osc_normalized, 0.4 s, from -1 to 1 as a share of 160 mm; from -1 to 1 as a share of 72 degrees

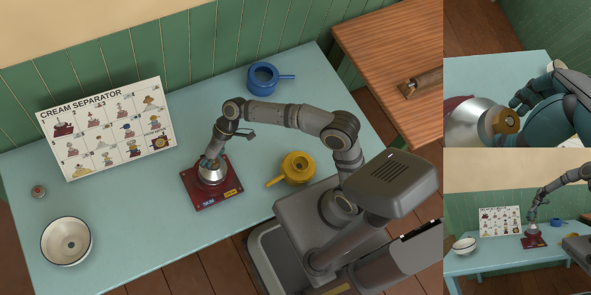R 357 330 926, 0 -1 -100, -41 91 -1, 34, tips 13 16 104, 18 63 105, 3 62 105. Base. Camera -139 610 2266, 36 -22 -91, -42 -90 5

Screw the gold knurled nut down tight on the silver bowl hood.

[0.000, 0.001, -0.004, -0.001, 0.002, 0.152, 0.75, 0.001, 0.024, 0.000, 0.000, -0.030, 0.000, 0.000, -0.034, 0.000, 0.000, 0.000, 0.000]
